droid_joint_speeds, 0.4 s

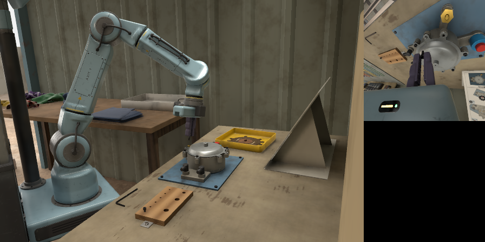R joints 1 19 -28 110 -22 74 25, 418 -187 125, -22 -7 -97, 93 28 -23, 7. Torso joints 389. Base. Camera -103 -985 405, 51 83 -24, 85 -53 -4

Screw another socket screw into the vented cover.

[-0.10, 0.20, 0.10, -0.11, 0.02, -0.03, 0.06, 1.00, 0.000, 0.000, 0.000, 0.000]
